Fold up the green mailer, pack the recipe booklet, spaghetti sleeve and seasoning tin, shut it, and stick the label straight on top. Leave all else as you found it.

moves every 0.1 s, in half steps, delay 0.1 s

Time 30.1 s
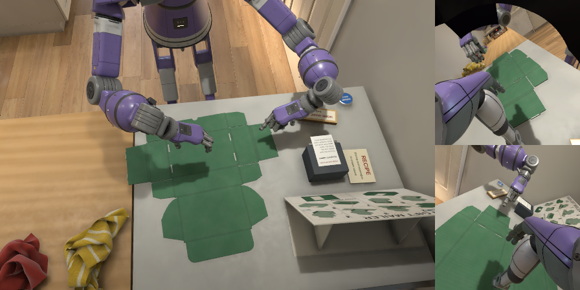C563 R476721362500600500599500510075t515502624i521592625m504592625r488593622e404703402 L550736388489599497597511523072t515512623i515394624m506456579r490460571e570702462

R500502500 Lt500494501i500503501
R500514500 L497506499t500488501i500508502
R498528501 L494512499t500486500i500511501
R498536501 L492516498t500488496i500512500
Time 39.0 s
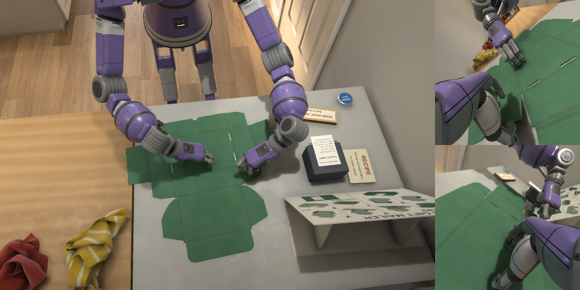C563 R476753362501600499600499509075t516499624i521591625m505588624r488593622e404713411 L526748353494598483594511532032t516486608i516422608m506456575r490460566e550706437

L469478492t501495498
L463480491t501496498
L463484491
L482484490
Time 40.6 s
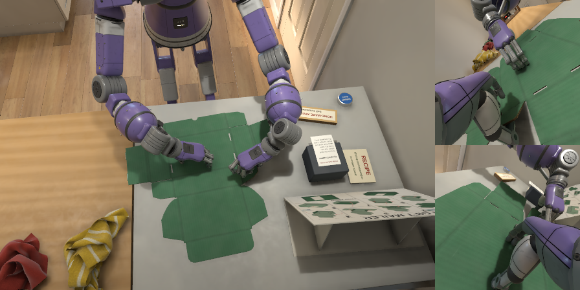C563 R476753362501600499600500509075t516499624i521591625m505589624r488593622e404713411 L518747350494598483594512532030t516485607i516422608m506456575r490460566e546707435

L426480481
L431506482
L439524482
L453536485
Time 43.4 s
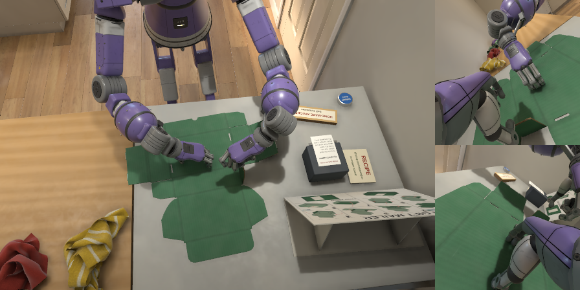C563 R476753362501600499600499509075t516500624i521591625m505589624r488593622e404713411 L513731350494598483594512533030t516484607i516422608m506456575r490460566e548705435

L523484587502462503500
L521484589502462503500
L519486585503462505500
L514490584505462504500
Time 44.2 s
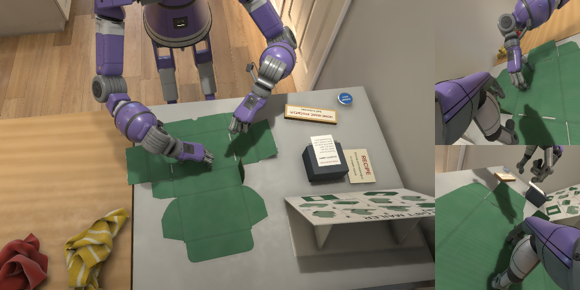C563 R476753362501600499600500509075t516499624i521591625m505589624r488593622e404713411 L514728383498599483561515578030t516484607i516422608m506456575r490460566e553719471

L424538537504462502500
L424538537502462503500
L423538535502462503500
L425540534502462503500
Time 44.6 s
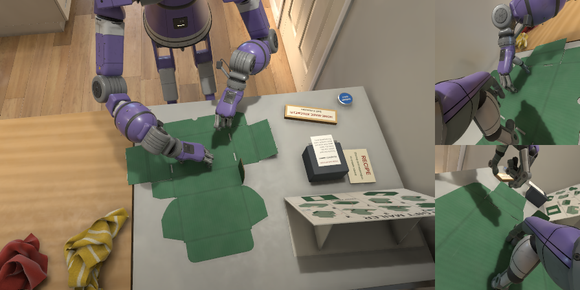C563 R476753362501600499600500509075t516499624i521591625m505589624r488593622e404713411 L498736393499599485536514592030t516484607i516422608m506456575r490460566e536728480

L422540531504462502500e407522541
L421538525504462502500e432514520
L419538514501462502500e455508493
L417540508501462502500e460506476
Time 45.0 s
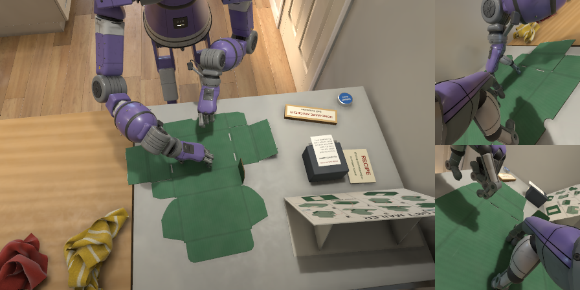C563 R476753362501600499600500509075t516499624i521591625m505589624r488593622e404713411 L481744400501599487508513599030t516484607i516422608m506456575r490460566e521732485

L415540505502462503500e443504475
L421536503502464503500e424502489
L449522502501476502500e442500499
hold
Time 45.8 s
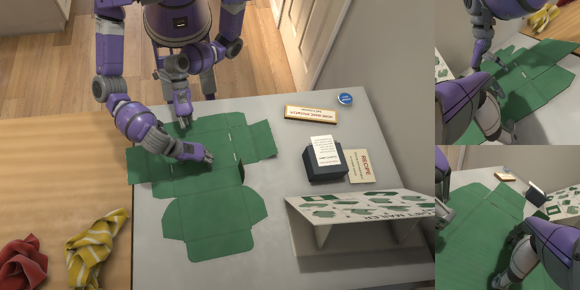C563 R476753362501600499600500509075t516500624i521591625m505589624r488593622e404713411 L464752402502599488480512597030t516484607i516422608m506456575r490460566e508732482

L501530497
L501522494
L502512489
L505508485
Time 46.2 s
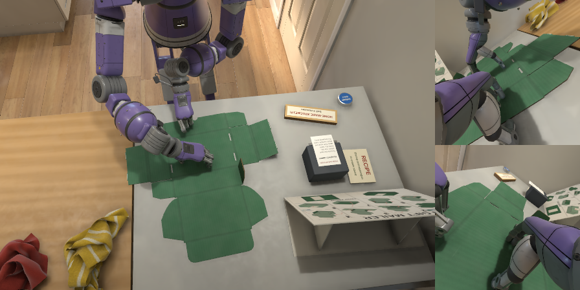C563 R476753362501600499600500509075t516500624i521591625m505589624r488593622e404713411 L463757402502599489480512597030t515484607i516422608m506456575r490460566e508732483

L505508482
L505506482
L504500488
L502492489
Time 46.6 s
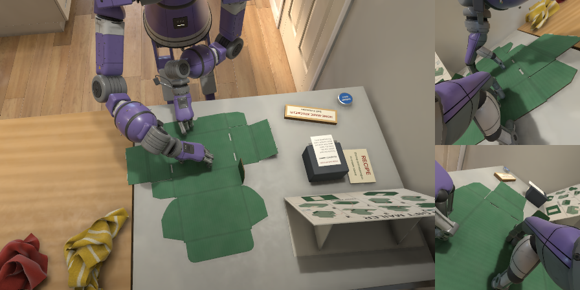C563 R476753362501600499600500509075t516500624i521591625m504589624r488593622e404713411 L464757400502599489480511597032t515486607i516422608m506456575r490460566e508732481

L502486489
L502480489
L503474486
L504468483t500497498
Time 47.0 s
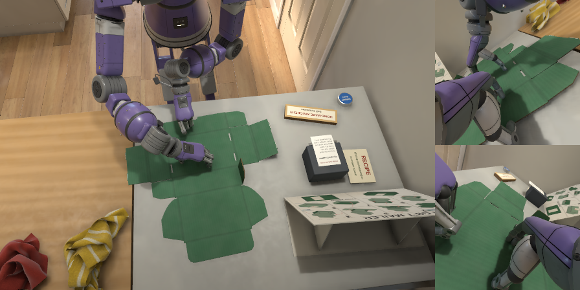C563 R476753362501600499600500509075t516500624i521591625m504589624r488593622e404713411 L464754399502599489480511597033t516487608i516422608m506456575r490460566e507732480

L506468480t500496498
L504472481e497500473
L503474479t500501500
L504474476
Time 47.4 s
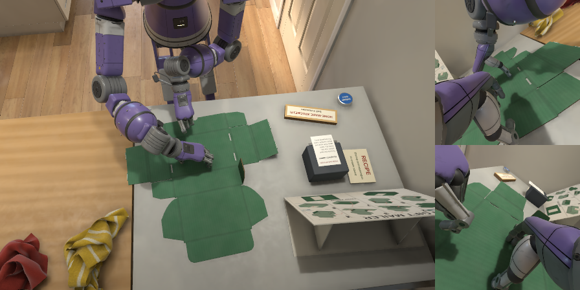C563 R476753362501600499600500509075t516499624i521591625m505589624r488593622e404713411 L465748396502599488480512597029t516483607i516422608m506456575r490460566e506732477

L505478475
L507480474e506496465
L505486475e514496463
L504486481e515496469
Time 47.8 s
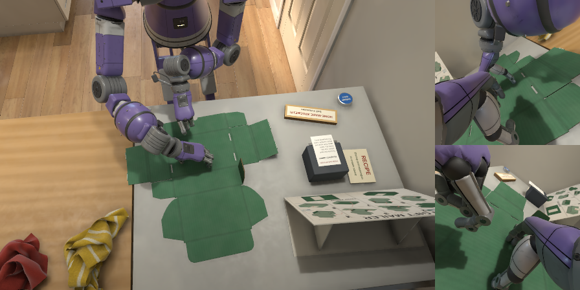C563 R476753362501600499600500509075t516500624i521591625m505589624r488593622e404713411 L466742391502599488480512597030t516484607i516422608m506456575r490460566e506731469

L507480503e510498489
L508478528e509502511
L501512549
L490552559500500500500
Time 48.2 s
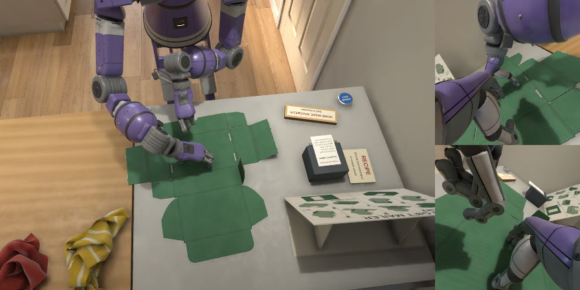C563 R476753362501600499600500509075t516499624i521591625m505589624r488593622e404713411 L467739393502599488480512597030t516484607i516422608m506456575r490460566e508731468

L489580545494500499500
L495588522489500498500
L508560483489500498500e530500514
L520522456e523500480
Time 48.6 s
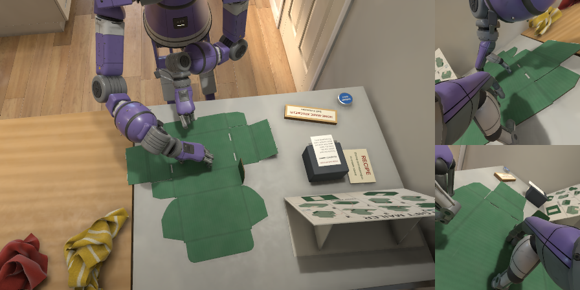C563 R476753362501600499600500509075t516499624i521591625m505589624r488593622e404713411 L466754402504599483480517597030t516484607i516422608m506456575r490460566e515732481

L540488458
L556470473503500501500
L572462482
L579462482503500501500
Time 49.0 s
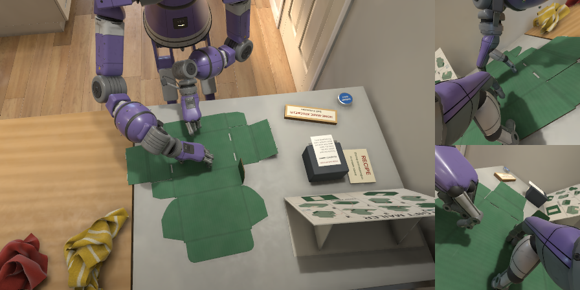C563 R476753362501600499600500509075t516500624i521591625m505589624r488593622e404713411 L475751395504598482480518596030t516484607i516422608m506456575r490460566e521732477

L584468475508500502500e555488479
L584474465511500502500e554486465
L572484453508500502500
L555492448
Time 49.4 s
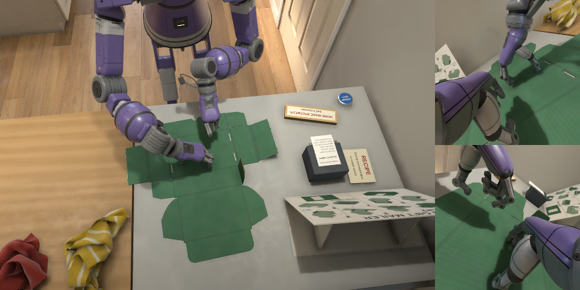C563 R476753362501600499600499509075t516499624i521591625m505589624r488593622e404713411 L492744389502599487480513597030t516484607i516422608m506456575r490460566e531729471

L535506444
L519520445
L510526453
L506526465
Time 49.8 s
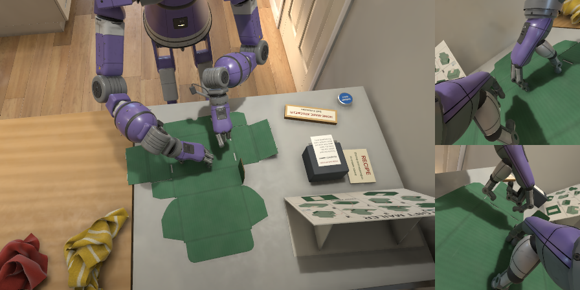C563 R476753362501600499600500509075t516499624i521591625m505589624r488593622e404713411 L498746378502599488480512597030t516484607i516422608m506456575r490460566e532728465

L504518481500500500500
L501506494
L497486514
L493472533
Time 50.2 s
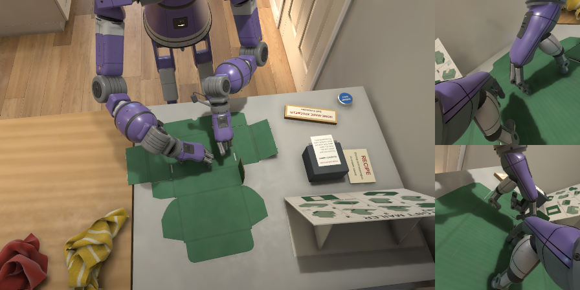C563 R476753362501600499600500509075t516499624i521591625m505589624r488593622e404713411 L499748375502599489480512597030t516484607i516422608m506456575r490460566e532728465

L488472548
L488484555e506504532
L488496555e509502537
L492500550503502501500
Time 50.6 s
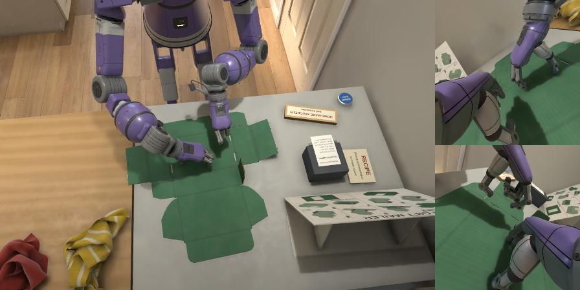C563 R476753362501600499600500509075t516499624i521591625m505589624r488593622e404713411 L497743386502599488480512597030t516484607i516422608m506456575r490460566e534729472

L509474540506512501500
L531444525510524501500
L555440515512530500500
L573454506512530500500
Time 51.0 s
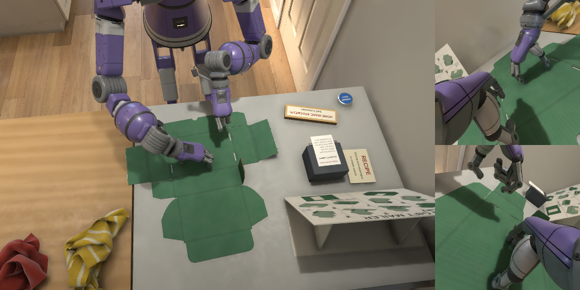C563 R476753362501600499600500509075t516500624i521591625m505589624r488593622e404713411 L499737394501600491489509599030t516484607i516422608m506456575r490460566e539727473

L587462501512530500500
L585468500510528501500
L554480499507518500500
L521494499
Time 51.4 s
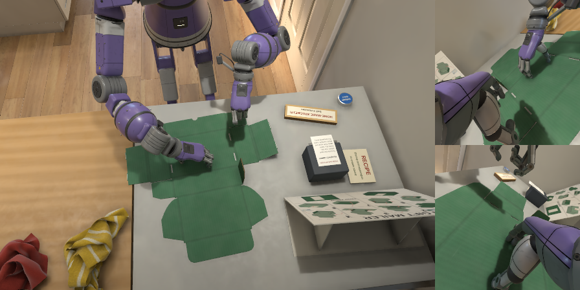C563 R476753362501600499600500509075t516499624i521591625m505589624r488593622e404713411 L517728396500600499512501599030t516484607i516422608m506456575r490460566e557717473

L502500496501502502500
hold
hold
L460524504497488499500
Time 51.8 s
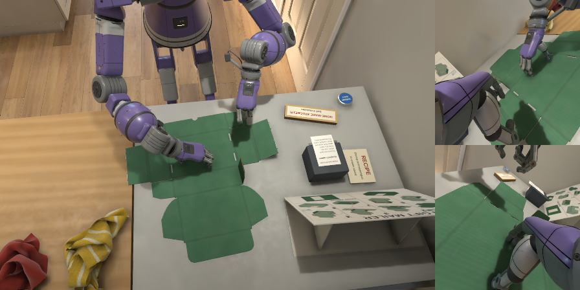C563 R476753362501600499600500509075t516499624i521591625m505589624r488593622e404713411 L518727396500600499514501599030t516484607i516422608m506456575r490460566e557717474

L419544514494478499500
L396550519492472498500
L400548519490472499500
L402548518490474499500
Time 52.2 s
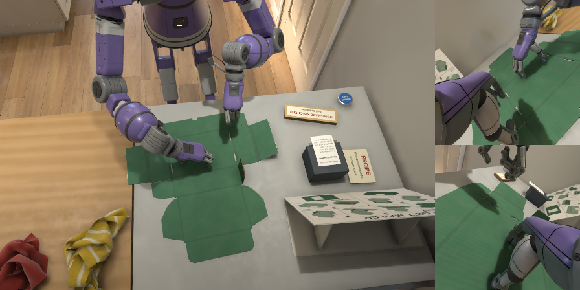C563 R476753362501600499600500509076t516499624i521591625m505589624r488593622e404713411 L501735399501600495498505600030t516484607i516422608m506456575r490460566e541727477

L399548517491474501500e408532523
L399546510493480500500
L401546502494488499500
L398548497
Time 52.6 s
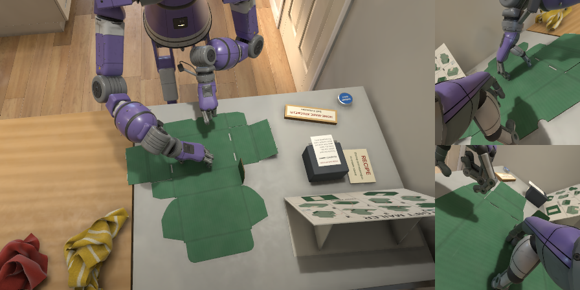C563 R476753362501600499600500509076t516499624i521591625m505589624r488593622e404713411 L483744403501599490483511598030t516484607i516422608m506456575r490460566e526731480

L406546491e434504490
L435542492e460502490
L471532492
L494526494501500502500
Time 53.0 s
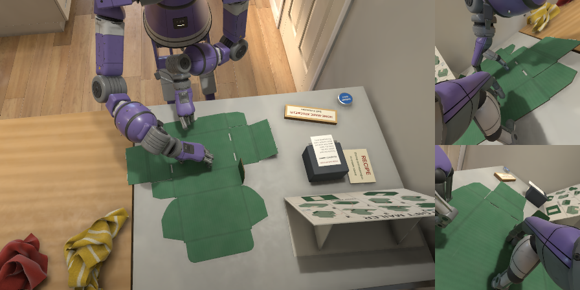C563 R476753362501600499600500509076t516500624i521591625m505589624r488593622e404713411 L464754402503599488481512597030t516484607i516422608m506456575r490460566e512733479

L501520494
L502514496
hold
hold
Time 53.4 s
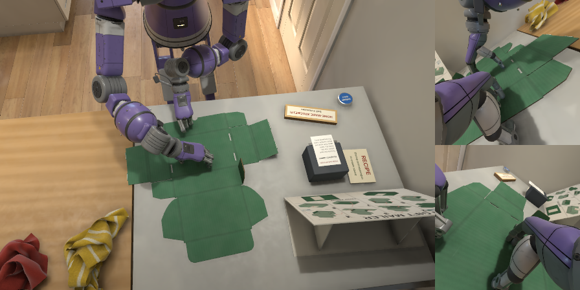C563 R476753362501600499600500509076t516499624i521591625m505589624r488593622e404713411 L463757402502599489480511597030t516484607i516422608m506456575r490460566e512733480

L505508490
L506508484
L507508481
L507506481
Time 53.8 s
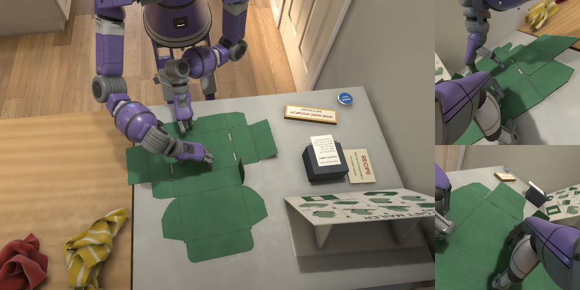C563 R476753362501600499600500509076t516499624i521591625m505589624r488593622e404713411 L463757400502599489480511597030t516484607i516422608m506456575r490460566e512733478

L506500487
L505492490
L503486491t500499500
L503480491
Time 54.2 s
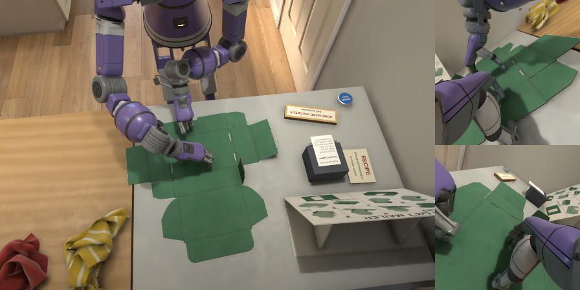C563 R476753362501600499600500509076t516499624i521591625m504589624r488593622e404713411 L464755399502599489481511597032t516487608i516422608m506456575r490460566e511733477

L504474488t500497499
L505470482
L506468480t499496498
L504472481t499499499e497496476
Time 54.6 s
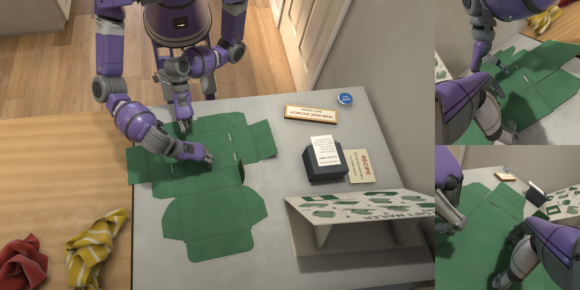C563 R476753362501600499600500509076t516499624i521591625m505589624r488593622e404713411 L464749397502599488480512597030t516484607i516422608m506456575r490460566e510732475

L504474481e497496473
L505474478t500501500
L506480477
L506480472
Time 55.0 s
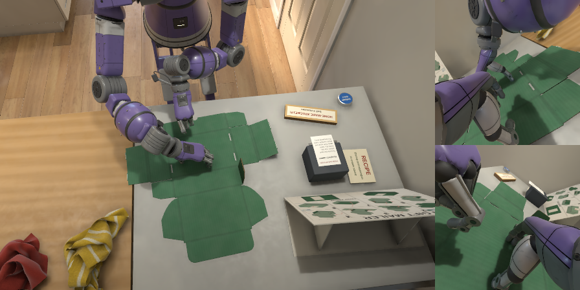C563 R476753362501600499600500509076t516499624i521591625m505589624r488593622e404713411 L465744393502599489480512597030t516484607i516422608m506456575r490460566e509732470

L505484475
L504486481
L508480502
L510480527
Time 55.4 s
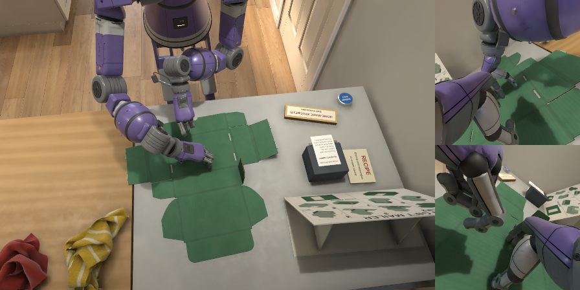C563 R476753362501600499600500509076t516499624i521591625m505589624r488593622e404713411 L466741390502599489480511597030t516484607i516422608m506456575r490460566e508731466

L500512552
L490548559499500498500
L490564547493500497500e531506559
L494558528489500498500
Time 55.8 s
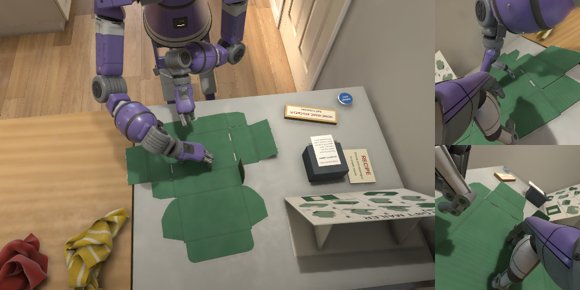C563 R476753362501600499600500509076t516499624i521591625m505589624r488593622e404713411 L466745401503599487481513597030t516484607i516422608m506456575r490460566e510732474

L498536511
hold
L500502496500500500500
hold
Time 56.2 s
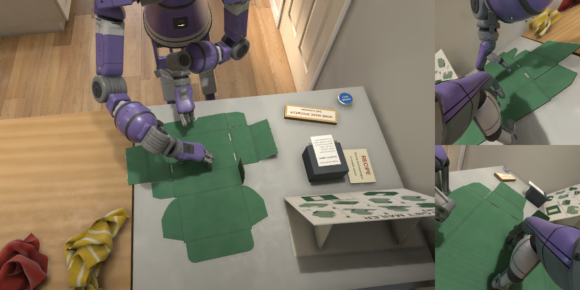C563 R476753362501600499600500509076t516499624i521591625m505589624r488593622e404713411 L465751403503598483481518596030t516484607i516422608m506456575r490460566e514733481

L500504496
L493520493507500503500
L488536489512500504500
L491534489510500501500
L497524492
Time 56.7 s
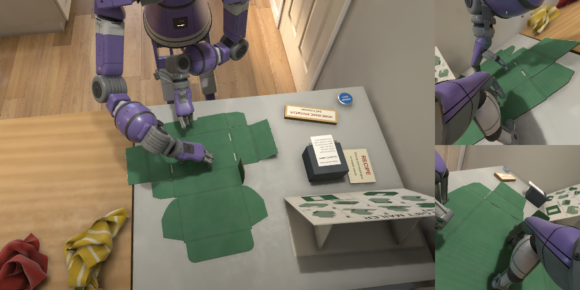C563 R476753362501600499600500509076t516499624i521591625m505589624r488593622e404713411 L463756402502599488480512597030t516484607i516422608m506456575r490460566e512733479

L502512492
L504508488
L505508485
L505508485500500500500
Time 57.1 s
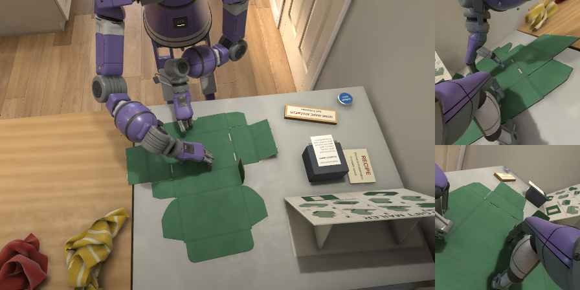C563 R476753362501600499600500509076t516499624i521591625m504589624r488593622e404713411 L463757401502599489480512597030t515484607i516422608m506456575r490460566e512733478

L506508484
L506508484
hold
hold
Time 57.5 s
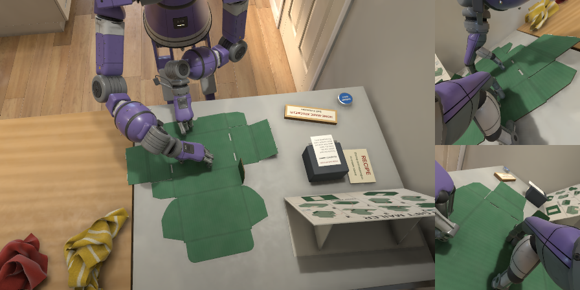C563 R476753363501600499600500509075t515500624i521591625m504589624r488593622e404713411 L464757399502599489481511598032t516486607i516422608m506456575r490460566e512733477

Lt501498500
hold
Lt501497500
L505508490t501496499
L505504490
L504500488
L504494488t500495499
L504488488t500495498
L503482486e503498486
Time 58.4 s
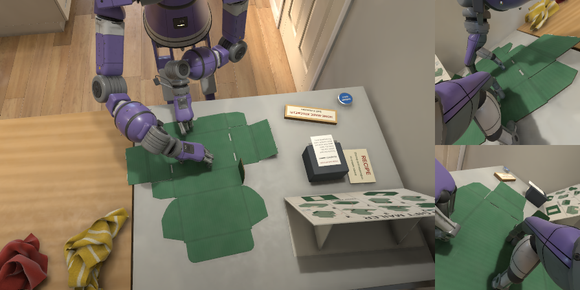C563 R476753362501600499600500509076t515500624i521591625m504589624r488593622e404713411 L464756399502599489481511598033t517487608i516422608m506456575r490460566e511733477

L504478483t499494497
L506476484
L506484487t498494497
hold
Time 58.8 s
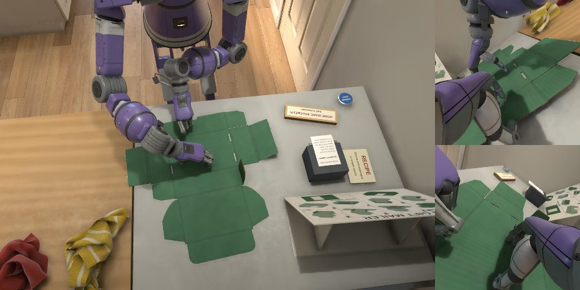C563 R476753362501600499600500509076t514500624i521592625m504590624r488593622e404713411 L464752398502599489481511597032t518486608i516422608m506456575r490460566e511732475

Lt497494496
hold
L504496488t496494496
L506490484
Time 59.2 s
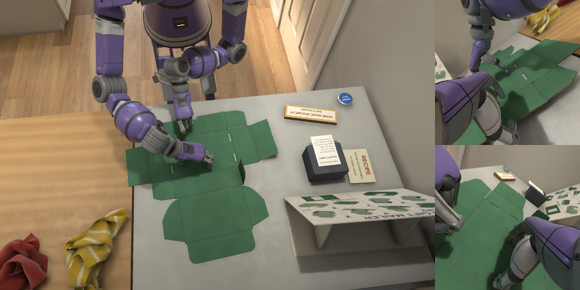C563 R476753362501600499600500508076t514500624i521592625m504590624r488593622e404713411 L464752398502599489481511598031t517485608i516422608m506456575r490460566e511732475

L509484480t496495496
L509480477
L504482483t501503501
L502482484t502505502
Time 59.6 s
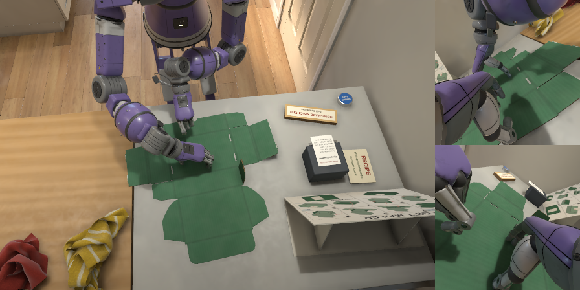C563 R476753362501600499600500509076t514500624i521592625m504589624r488593622e404713411 L465748395502599488480512597026t514480605i516422608m506456575r490460566e510732472

L504482483t502505502
L504482481
L504484481
L505488478
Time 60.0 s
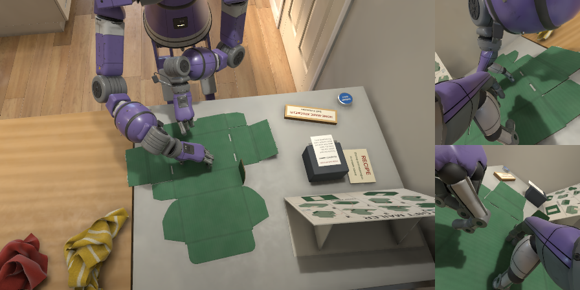C563 R476753362501600499600500509076t514500624i521592625m504589624r488593622e404713411 L465744392502599489481512597030t516484607i516422608m506456575r490460566e509732469

L505488478
L505490478
L504490481
L503494486
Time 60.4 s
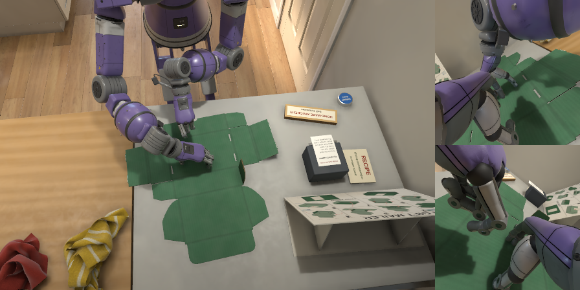C563 R476753362501600499600500508076t514500624i521592625m504589624r488593622e404713411 L466742388502599489480512597030t516485607i516422608m506456575r490460566e508731466

L501494494
L503486512500498500500
L505480530e505504511
L497510554e512508537
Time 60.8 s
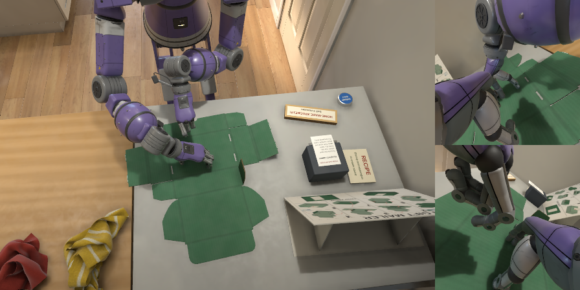C563 R476753362501600499600500508076t514500624i521592625m504589624r488593622e404713411 L467738390502599488480512597030t516485607i516422608m506456575r490460566e508731465

L487546565500498500500e519510564
L487568554494498499500e526508569
L491572534489500498500e530504557
L496548517
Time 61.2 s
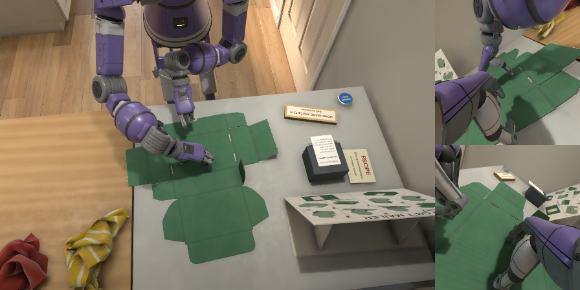C563 R476753362501600499600500508076t513500624i521592625m504589624r488593622e404713411 L465750402503599484479516596030t516485607i516422608m506456575r490460566e513733478

L499516503
L499504498500500500500
hold
hold
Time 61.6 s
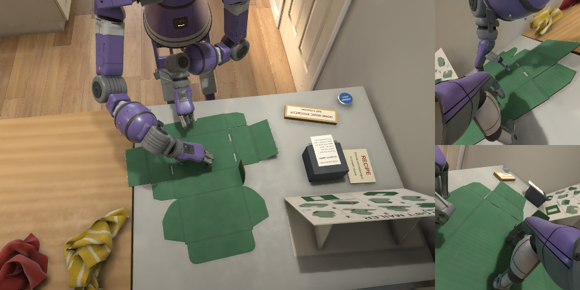C563 R476753362501600499600500508076t513500624i521592625m504589624r488593622e404713411 L465752402504598483479518596030t516485607i516422608m506456575r490460566e514733480

hold
hold
L502500496
L502498496
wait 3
L492514491507502503500
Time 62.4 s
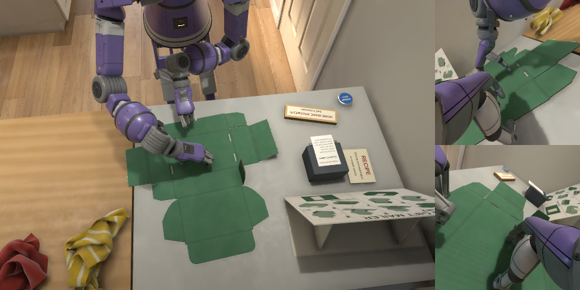C563 R476753362501600499600500508076t513500624i521592625m504589624r488593622e404713411 L465752402504598483479518596030t516485607i516422608m506456575r490460566e514733480

R494538506 L487528487512502504500
L491530489510502501500
R494540506 L497522492
L501512490
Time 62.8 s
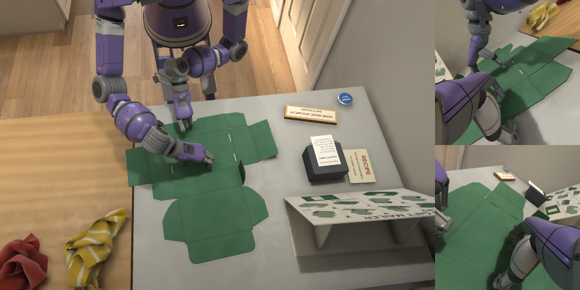C563 R476753362501600499600499508076t514500624i521591625m504589624r488593622e404713411 L463757401503599489480512597030t516485607i516422608m506456575r490460566e512732478

L504506488
L505506485
L505506482
L505506482
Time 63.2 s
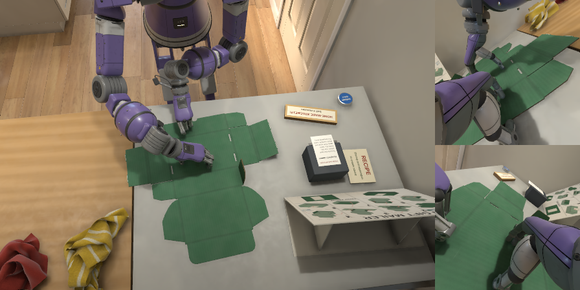C563 R476753362501600499600499508076t513499624i521591625m504589624r488593622e404713411 L463757399502599489481511597030t516485607i516422608m506456575r490460566e512732477

L505506485
L506504487500498500500
L507500488497496499500
L505496490492498498500t501497499
